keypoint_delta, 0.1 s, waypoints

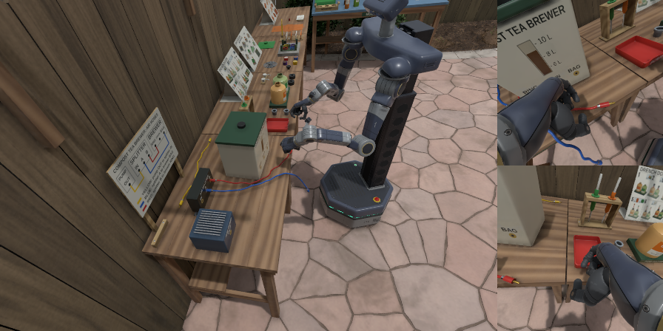R 169 959 1311, -24 90 -37, -84 0 55, 15, tips 17 26 107, 17 68 108, 6 44 74, -10 40 66, -22 39 60. L 102 976 1068, 12 94 32, 94 0 -34, 15, tips 17 -26 107, 17 -68 108, 6 -43 74, -10 -40 66, -21 -39 60. Base. Camera 1868, -10 71 70, 99 14 0

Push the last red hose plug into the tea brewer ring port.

R500500500503501498495501503t500500500i500500501m500500500r500500500l500500500 L490530523517494505512493516t500500500i500500500m500500500r500500500l501500499 B500500500
